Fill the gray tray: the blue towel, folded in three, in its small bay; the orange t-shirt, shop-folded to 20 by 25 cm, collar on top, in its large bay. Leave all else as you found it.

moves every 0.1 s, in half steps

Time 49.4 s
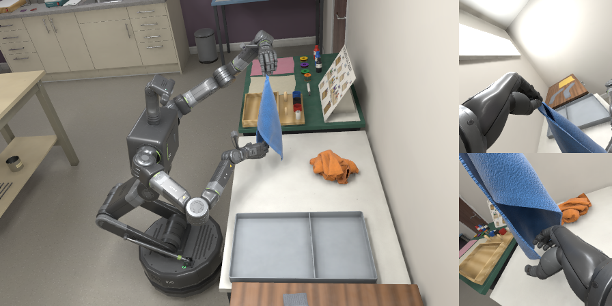C538 R499787640508542590600499492050t515514625i521579625m504579626r488580621l472582609e431785533 L516695644501571429499571571000t516457624i522451625m503448626r488453622l473451609e465729715

Rt500505500i500497500m500497500r500497500l500496500
Rt500507500i500495500m500494500r500495500l500494500
Ri500495500l500494500
Rt500505500i500495500m500494500r500495500l500494500
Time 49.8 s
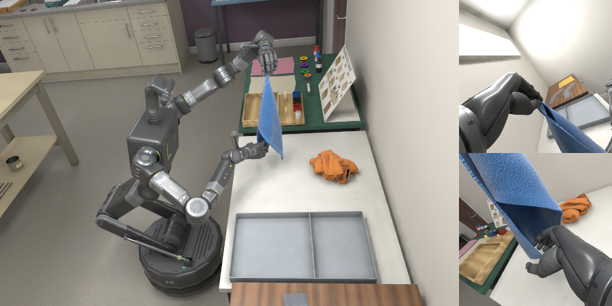C538 R499787640508542590600499492040t515520625i521575625m504574626r488576621l472576609e431785533 L516695644501571429499571571000t516457624i522451625m503448626r488453622l473451609e465729715

Rt500505500i500495500m500494500r500495500l500494500
Rt500505500i500495500m500494500r500495500l500494500
Rt500505500i500495500m500494500r500495500l500495500
Rt500505500i500495500m500494500r500495500l500495500
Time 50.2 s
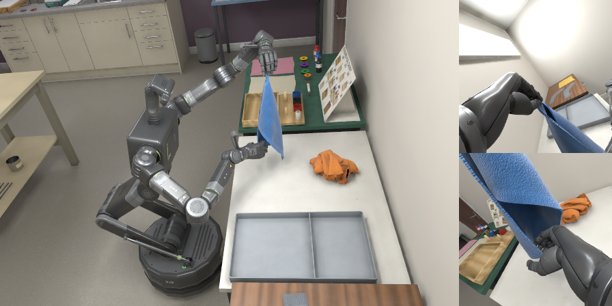C538 R499787640508542590600499492026t515526625i521568626m504566626r488569621l472569609e431785533 L516695644501571429499571571000t516457624i522451625m503448626r488453622l473451609e465729715

Rt500505500i500495500m500494500r500495500l500495500
Rt500506500i500494500m500494500r500495500l500495500
Rt500505500i500494500m500494500r500495500l501495500
Rt500506500i500494500m500494500r500495500l501495500
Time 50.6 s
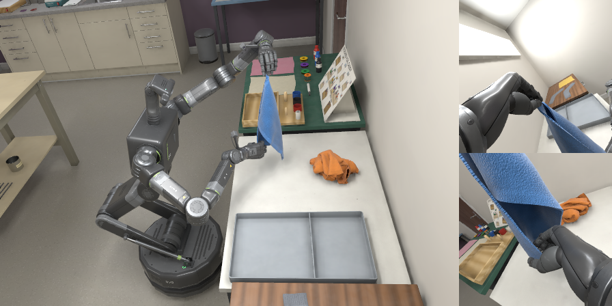C538 R499787640508542590600499492012t515532625i521561626m504558626r488563621l472562609e431785533 L516695644501571429499571571000t516457624i522451625m503448626r488453622l473451609e465729715

Rt500506500i500494500m500494500r500495500l500495500
Rt500506500i500494500m500494500r500495500l500496500
Rt500506499i500494499m500494499r500495500l500496500
Rt500506499i500494499m500494499r500495500l500495500
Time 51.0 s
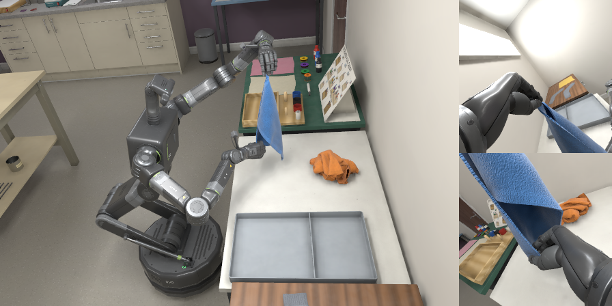C538 R499787640508542590600499492001t515537625i521556626m504552626r488557622l472557609e431785533 L516695644501571429499571571000t516457624i522451625m503448626r488453622l473451609e465729715

Rt500508499i500494499m500494499r500495500l500495500
Rt500503499i500494499r500495500l500495500
Ri499493499r500495500l500495500
Ri499493498r500495500
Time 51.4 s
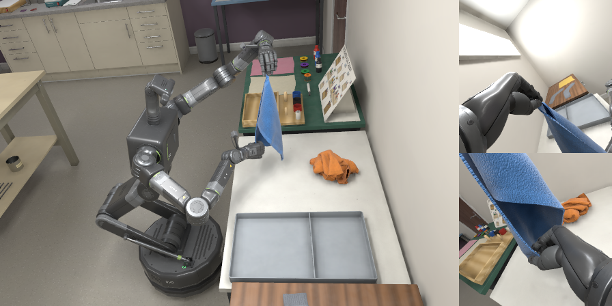C538 R499787640508542590600499492001t515535626i521552626m504549626r488550622l472550609e431785533 L516695644501571429499571571000t516457624i522451625m503448626r488453622l473451609e465729715

Rt501519494i499492497m501495497r500496500
Rt503532487i498487493m501492495
Rt505541480i498481491m501489494
Ri498480490
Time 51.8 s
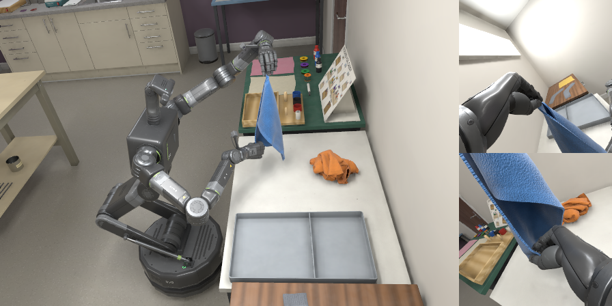C538 R499787640508542590600499492000t514538625i520554626m503550626r488547622l472549609e431785533 L516695644501571429499571571000t516457624i522451625m503448626r488453622l473451609e465729715

hold
R498496501t505538480i499478490
hold
hold
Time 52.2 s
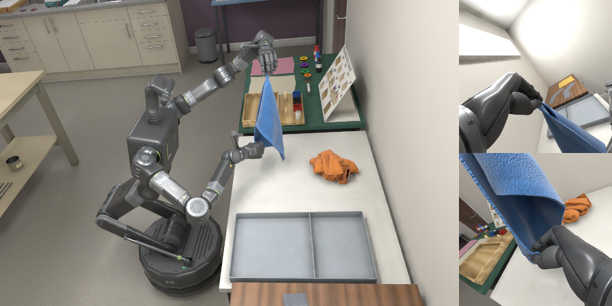C538 R499787641508542590600499492000t512539625i520552626m502550626r488547622l472549609e431785533 L516695644501571429499571571000t516457624i522451625m503448626r488453622l473451609e465729715

Rt507538481m503488494
hold
hold
R498498501i499479490m502487493
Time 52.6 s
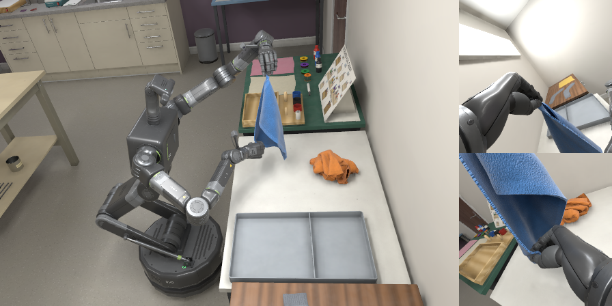C538 R499787641508542590600499492000t512540625i520553626m503550627r488547622l472549609e431785533 L516695644501571429499571571000t516457624i522451625m503448626r488453622l473451609e465729715

hold
hold
hold
hold
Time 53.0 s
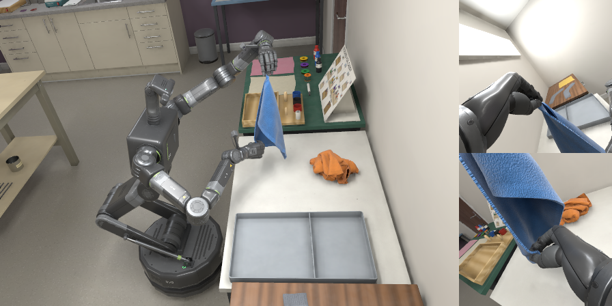C538 R499787641508542590600499492000t514540625i522552626m507551627r488547622l472549609e431785533 L516695644501571429499571571000t516457624i522451625m503448626r488453622l473451609e465729715

hold
hold
hold
hold
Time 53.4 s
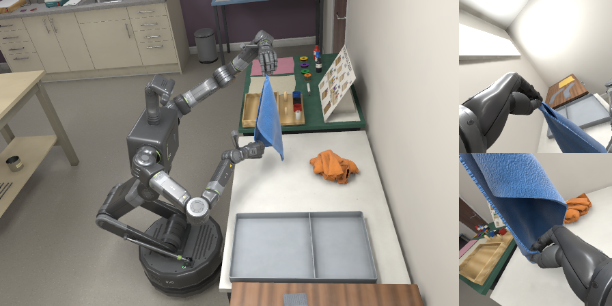C538 R499787641508542590600499492000t514540625i522552626m507551627r488547622l472549609e431785533 L516695644501571429499571571000t516457624i522451625m503448626r488453622l473451609e465729715

hold
hold
hold
hold
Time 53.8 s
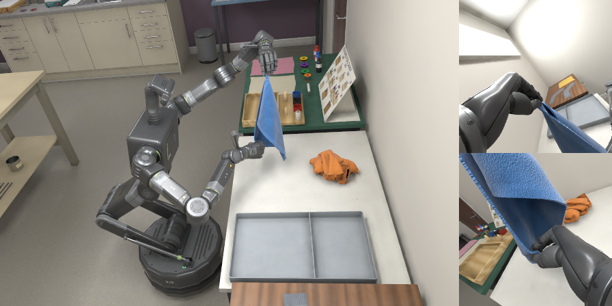C538 R499787641508542590600499492000t514540625i522552626m507551627r488547622l472549609e431785533 L516695644501571429499571571000t516457624i522451625m503448626r488453622l473451609e465729715

hold
hold
hold
hold
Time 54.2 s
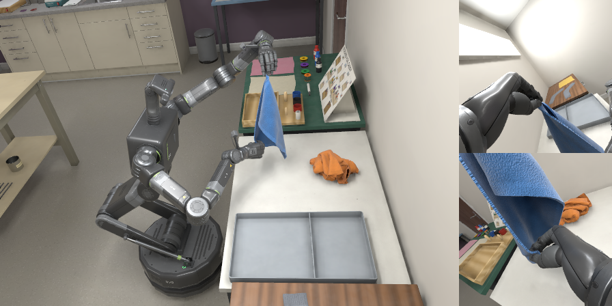C538 R499787641508542590600499492000t514540625i522552626m507551627r488547622l472549609e431785533 L516695644501571429499571571000t516457624i522451625m503448626r488453622l473451609e465729715

hold
hold
hold
hold
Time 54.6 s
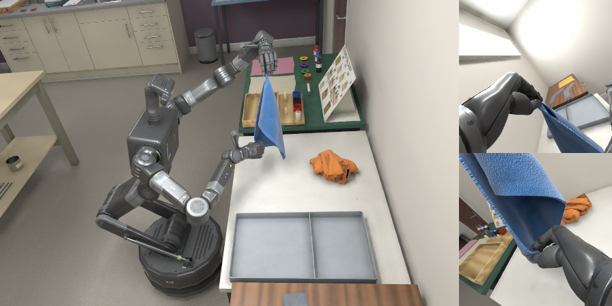C538 R499787641508542590600499492000t514540625i522552626m507551627r488547622l472549609e431785533 L516695644501571429499571571000t516457624i522451625m503448626r488453622l473451609e465729715

hold
hold
hold
hold
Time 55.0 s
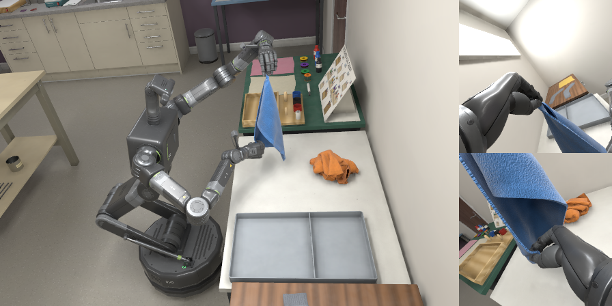C538 R499787641508542590600499492000t514540625i522552626m507551627r488547622l472549609e431785533 L516695644501571429499571571000t516457624i522451625m503448626r488453622l473451609e465729715

hold
hold
hold
hold
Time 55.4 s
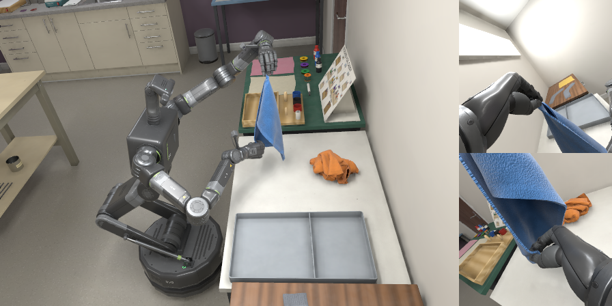C538 R499787641508542590600499492000t514540625i522552626m507551627r488547622l472549609e431785533 L516695644501571429499571571000t516457624i522451625m503448626r488453622l473451609e465729715

hold
hold
hold
hold
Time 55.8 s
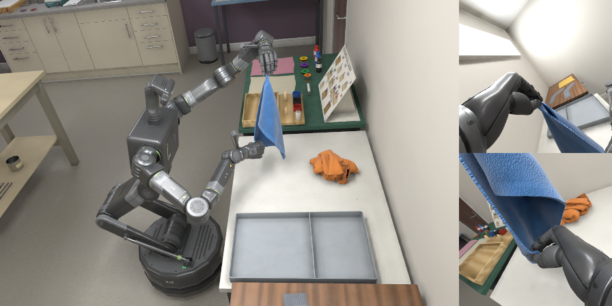C538 R499787641508542590600499492000t514540625i522552626m507551627r488547622l472549609e431785533 L516695644501571429499571571000t516457624i522451625m503448626r488453622l473451609e465729715

hold
hold
hold
hold
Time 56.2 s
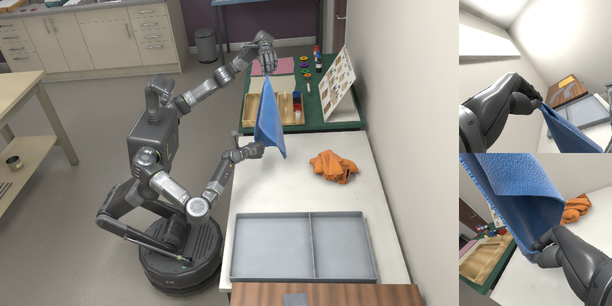C538 R499787641508542590600499492000t514540625i522552626m507551627r488547622l472549609e431785533 L516695644501571429499571571000t516457624i522451625m503448626r488453622l473451609e465729715

hold
hold
hold
hold
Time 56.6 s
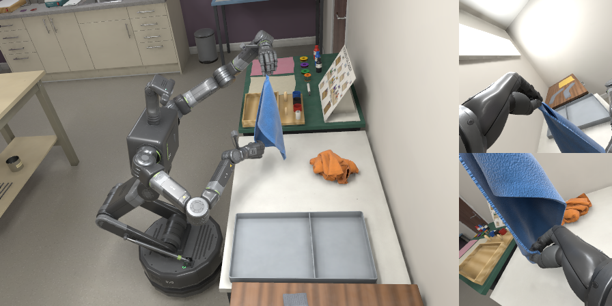C538 R499787641508542590600499492000t514540625i522552626m507551627r488547622l472549609e431785533 L516695644501571429499571571000t516457624i522451625m503448626r488453622l473451609e465729715

hold
hold
hold
hold
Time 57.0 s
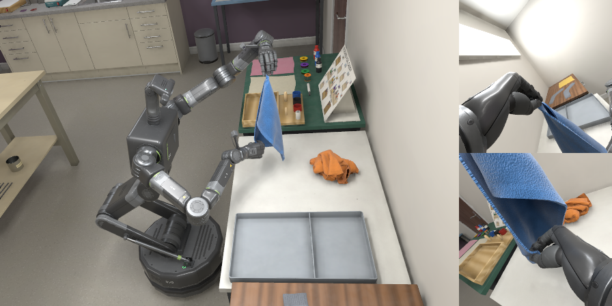C538 R499787641508542590600499492000t514540625i522552626m507551627r488547622l472549609e431785533 L516695644501571429499571571000t516457624i522451625m503448626r488453622l473451609e465729715

hold
R501496491496500500500 L499498503500496500500
R502494480493500499500 L503500507501488502500
R507492465488502497500 L508502514504480505500
R508490453483504496500e491462473 L512502517507474506500
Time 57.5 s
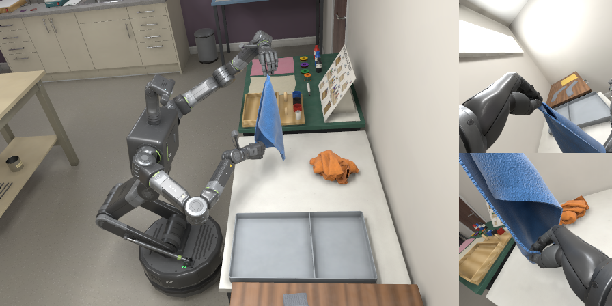C538 R500787637509546588600498491000t514540625i522552626m507551627r488547622l472549609e430782531 L518696645504572430493570571000t516457624i522451625m502448626r488453622l473451609e464730718

R510486448481504495500e490456472 L512502519507472506500
R510484448481504495500e489458474 L512506519507472506500
R510484448482504494500e486462478 L512510519507472506500
R512482447483504496500e487464479 L513510521507470506500
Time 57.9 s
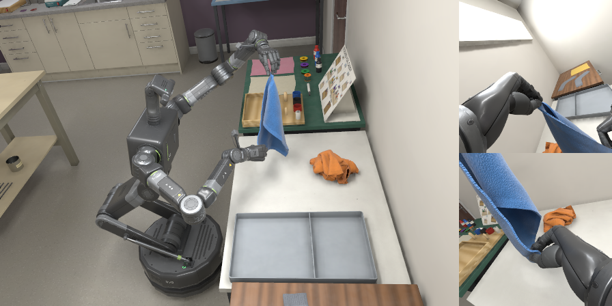C538 R502785627513557581599494489000t514540625i522552626m507551627r488547622l472549609e428774526 L521697649514575436476566572000t516457624i522451625m502447626r488453622l473451609e461730725

R511482445481502497500 L511510521507470506500
R512480447481502497500 L511512521507472506500
R511478445482504494500 L510514524505474507500
R511476445482504494500 L509516527504474505500e481496532
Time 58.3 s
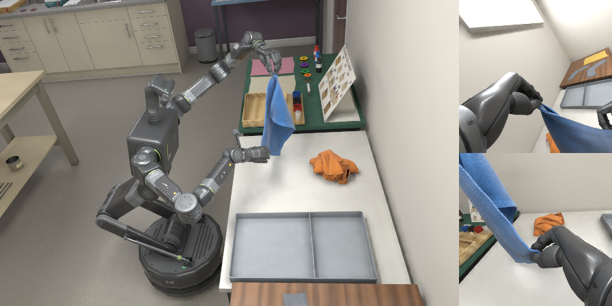C538 R505782616516566574599490488000t514540625i522552626m507551627r488547622l472549609e425768522 L524701654522579443460561568000t516457624i522451625m502447626r488453622l473451609e458729731

R511472445483504496500 L510520528506474504500
R511468445483502496500 L509522527507474506500
R511468445483502496500 L508526525507474506500
R512466447483502496500 L509528522507474506500
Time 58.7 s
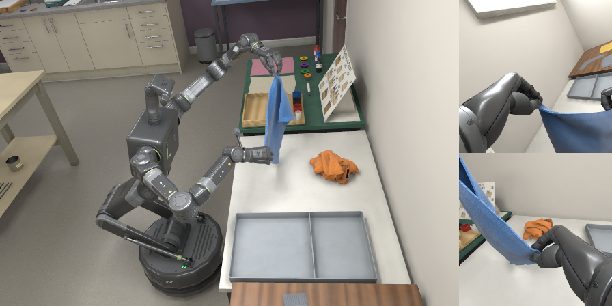C538 R508777604519573565598486487000t515540625i522552626m507551627r488547622l472549609e422762519 L527705660529582450446557562000t515457624i522451625m502447626r488453622l473451609e454729737

R514464451483504496500 L509530520507474506500
R515462452483504496500e494468496 L508528518507474506500
R515460454482504494500 L506530515506474504500
R515458454482504494500 L508534514506474504500
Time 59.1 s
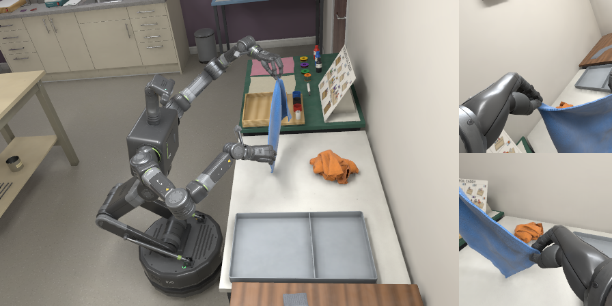C538 R512770595523580556597482487000t515540625i522552626m507551627r488547622l472549609e421756518 L529712664534585460433552553000t515457624i522452625m502447626r488453622l473451609e451729741

R516456456482504494500 L507540512507472506500
R517452458483504496500 L507542512507472506500e489494509
R518450462483502496500 L506542508507474506500e490492507
R517452462483502496500 L505540507505474507500
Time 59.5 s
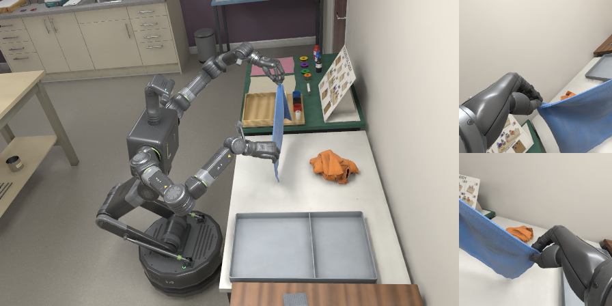C538 R516761586526585546597477487000t515540625i522552626m507551627r488547622l472549609e421751518 L531721667537588470422547542000t515457624i522452625m502447626r488453622l473451609e449728743

R518452466482504494500 L505540502507472506500
R519454468481504495500 L506540499507472506500
R518456471481504495500 L507536497507472506500
R519458472481504495500 L507534495507472506500
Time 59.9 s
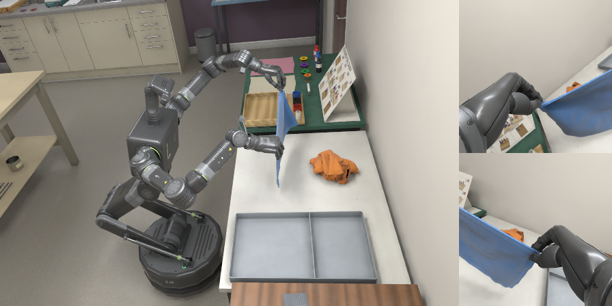C538 R520753579529589534596473489000t515540625i522552626m507551627r488547622l472549609e423746521 L533729667538590481414542528000t515457624i522452625m502446627r488453622l473451609e449726742

R518460475482504494500t505537480 L508534492507472506500
R518460477482504494500 L507536491508470508500
R519460479481504495500e513468521 L509534490508470508500
R520460481481504495500e510470519 L508534488507472506500
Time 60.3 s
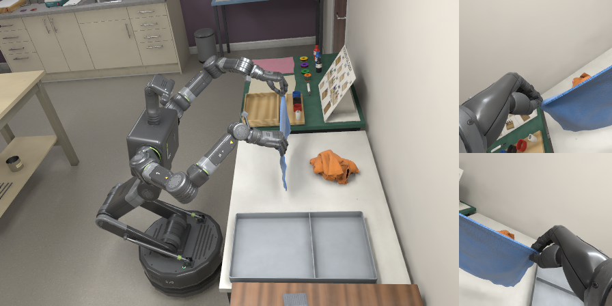C538 R524746574533592522594469490000t515540625i522552626m507551627r488547622l472549609e425741524 L535737666536593493408537512000t515457624i522452625m502446627r488453622l473451609e452724736

R516466487485504496500e510474519 L506526489506476504500e513484464
R511478489490502498500 L503520492504482505500
R504484494493502499500 L502506495503490501500
hold
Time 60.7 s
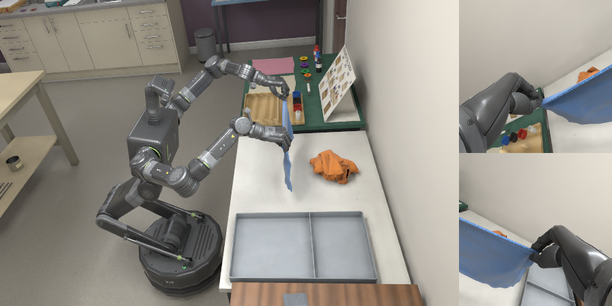C538 R527741571535593515594466491000t515540625i522552626m507551627r488547622l472549609e427737527 L536741664534594499406534501000t515456624i522452625m502446627r488453622l473451609e454722730

hold
hold
hold
L496498502
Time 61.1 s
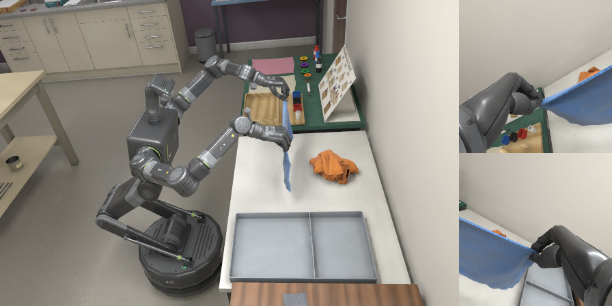C538 R527741571535593513594466491000t515540625i522552626m507551627r488547622l472549609e427737527 L537741664535594500406535501000t515456624i522452625m502446627r488453622l473451609e454722730

hold
hold
hold
hold
